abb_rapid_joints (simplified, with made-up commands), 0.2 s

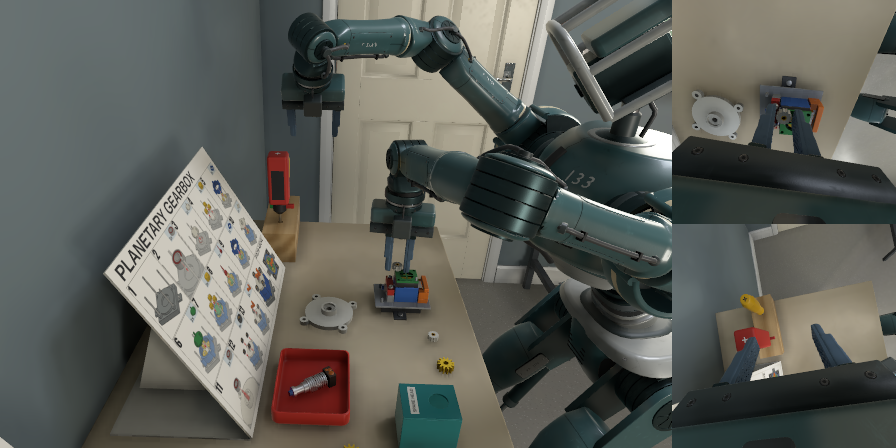R joints 132 8 -128 58 -64 112 -55, 526 -198 285, -5 -50 -87, -100 8 1, 70. L joints 113 10 -104 101 -70 77 163, 376 -25 80, 0 1 -100, -97 23 0, 23. Torso joints 313. Base. Camera 577 743 576, -9 -88 -47, -100 9 3
T_ROB_R: MoveAbsJ [132.5,8.4,-127.7,57.6,-63.9,111.5,-55.0], v10, fine, tool0;
T_ROB_R: g_MoveTo 69.8;
T_ROB_L: MoveAbsJ [112.6,10.2,-104.4,101.4,-69.6,76.8,162.5], v10, fine, tool0;
T_ROB_L: g_MoveTo 22.7;
Set_torso [312.8];
Set_base [0.0,0.0,0.0];

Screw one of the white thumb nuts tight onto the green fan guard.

T_ROB_L: MoveAbsJ [112.7,10.1,-104.6,101.4,-69.7,76.7,163.4], v10, fine, tool0;
